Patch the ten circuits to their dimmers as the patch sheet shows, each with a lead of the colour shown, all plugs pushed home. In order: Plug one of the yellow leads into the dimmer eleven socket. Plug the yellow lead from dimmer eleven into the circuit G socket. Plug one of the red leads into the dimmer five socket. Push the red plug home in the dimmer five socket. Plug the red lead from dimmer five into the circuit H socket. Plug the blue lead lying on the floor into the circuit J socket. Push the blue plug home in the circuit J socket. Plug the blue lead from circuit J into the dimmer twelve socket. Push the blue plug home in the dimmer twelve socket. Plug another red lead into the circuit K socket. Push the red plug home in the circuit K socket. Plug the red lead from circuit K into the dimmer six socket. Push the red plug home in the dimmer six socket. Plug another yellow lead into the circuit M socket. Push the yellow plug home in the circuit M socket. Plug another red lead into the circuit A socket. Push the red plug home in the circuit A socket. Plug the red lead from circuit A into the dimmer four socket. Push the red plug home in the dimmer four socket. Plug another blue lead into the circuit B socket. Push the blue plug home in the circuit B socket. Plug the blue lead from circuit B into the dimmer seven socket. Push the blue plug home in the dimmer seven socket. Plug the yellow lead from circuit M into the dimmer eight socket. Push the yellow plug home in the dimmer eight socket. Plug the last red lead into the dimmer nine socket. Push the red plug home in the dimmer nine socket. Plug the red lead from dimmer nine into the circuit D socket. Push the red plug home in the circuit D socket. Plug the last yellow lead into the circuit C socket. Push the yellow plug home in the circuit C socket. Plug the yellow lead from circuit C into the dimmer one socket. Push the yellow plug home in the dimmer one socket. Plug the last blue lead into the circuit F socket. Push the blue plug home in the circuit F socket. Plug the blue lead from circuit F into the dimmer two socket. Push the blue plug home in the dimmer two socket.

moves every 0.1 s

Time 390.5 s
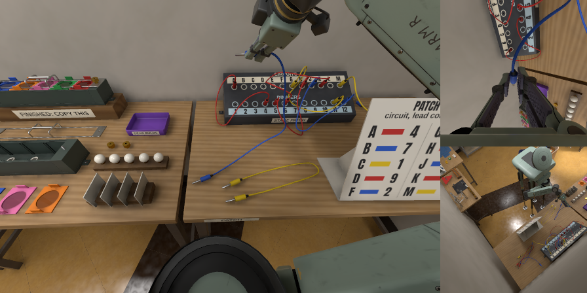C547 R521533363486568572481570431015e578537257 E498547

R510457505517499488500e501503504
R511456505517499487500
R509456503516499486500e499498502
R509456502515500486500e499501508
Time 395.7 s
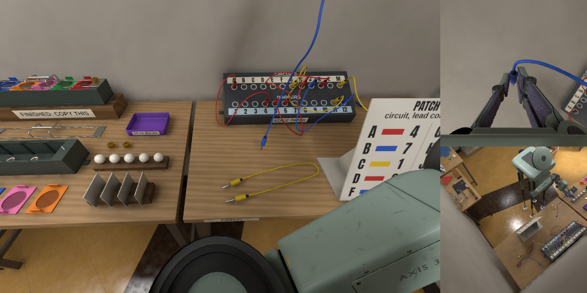C547 R536463366519499598545589492015e573533274 E498547

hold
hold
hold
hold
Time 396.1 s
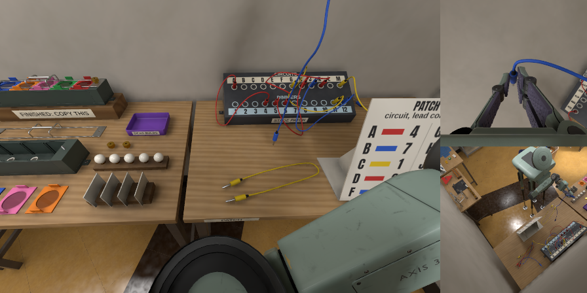C547 R536463366519499598545589492015e573533274 E498547

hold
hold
R505500501501500501500
R511501502501501502500
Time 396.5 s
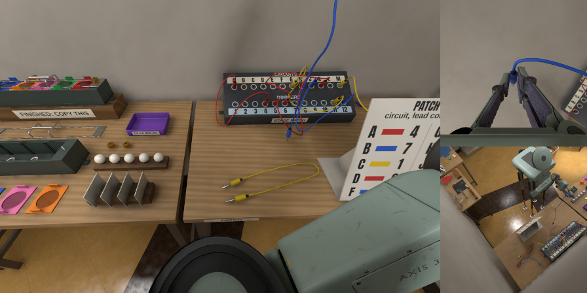C547 R537463367519499598544589493015e573534274 E498547

R520506503500504501500
R526513504498507499500
R524528505495510495500
R518543506492512491500
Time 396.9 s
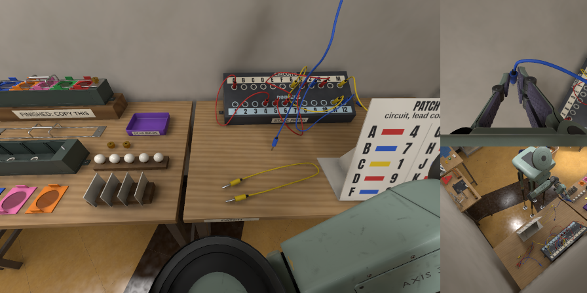C547 R545468368526500596544589488015e575537271 E498547

R506552509490510490500
R497555510489507490500
R491555512490504490500
R487555514492502490500
